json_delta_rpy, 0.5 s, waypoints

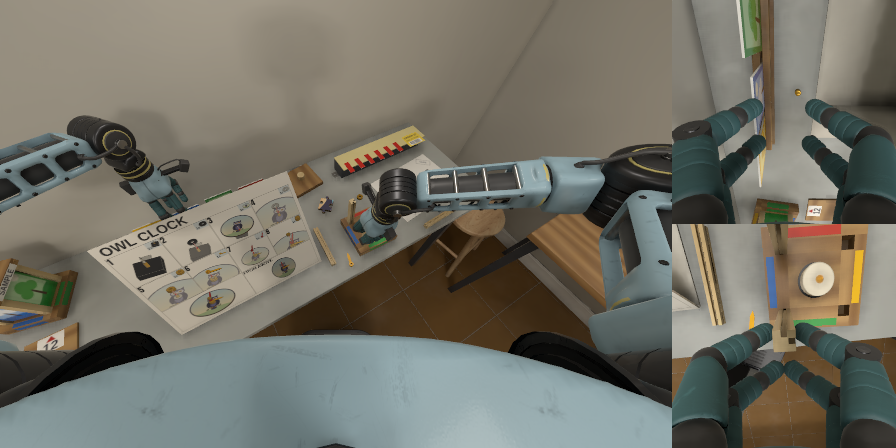R 399 -94 130, 14 7 -99, 40 -92 -1, 14, tips 18 -15 131, 19 16 131, -19 7 128, -19 -8 128. L 453 418 175, 0 0 -100, -86 -50 0, 34, tips 19 25 131, 19 -25 131, -19 -24 131, -19 25 131. Base. Head 0 60. Camera 120 1 669, 50 0 -87, 0 -100 0

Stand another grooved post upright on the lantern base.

{"right": {"position": {"x": -1.2, "y": 3.5, "z": 49.7}, "grip": 0.41, "thumb": {"thumb_x": 0.0, "thumb_y": -16.4, "thumb_z": -0.1}, "index": {"index_x": 0.0, "index_y": 15.7, "index_z": -0.1}, "middle": {"middle_x": 0.0, "middle_y": 23.3, "middle_z": 2.5}, "ring": {"ring_x": 0.0, "ring_y": -22.2, "ring_z": 2.4}}, "left": {"position": {"x": -0.1, "y": 0.0, "z": 0.1}, "grip": 0.32, "thumb": {"thumb_x": 0.0, "thumb_y": 0.8, "thumb_z": -0.1}, "index": {"index_x": 0.0, "index_y": -0.1, "index_z": -0.1}, "middle": {"middle_x": 0.0, "middle_y": 0.3, "middle_z": -0.3}, "ring": {"ring_x": 0.0, "ring_y": -0.2, "ring_z": 0.1}}}
